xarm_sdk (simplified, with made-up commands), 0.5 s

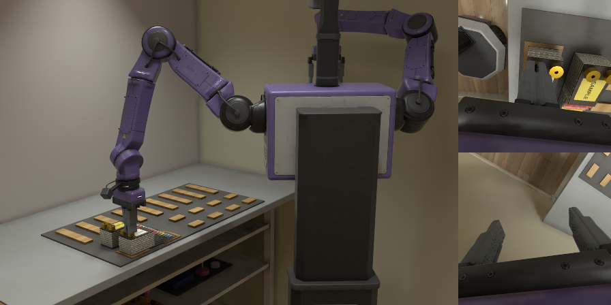R 483 -75 461, 0 0 -100, 0 100 0, 94. L 48 558 89, 0 0 -100, 68 74 0, 3. Base. Camera -1448 280 678, 97 -1 -24, -1 -100 -1
right.set_servo_cartesian([483.2, -75.4, 461.5, 180.0, 0.0, 179.9])
right.set_gripper_position(850)
left.set_servo_cartesian([47.9, 558.0, 89.1, -179.9, 0.0, 137.3])
left.set_gripper_position(31)
base.move(0.0, 0.0, 0.0)

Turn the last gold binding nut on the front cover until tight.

right.set_servo_cartesian([483.5, -75.3, 461.4, 180.0, 0.0, 179.9])
left.set_servo_cartesian([47.7, 558.2, 93.7, -179.8, 0.0, 176.5])
left.set_gripper_position(60)
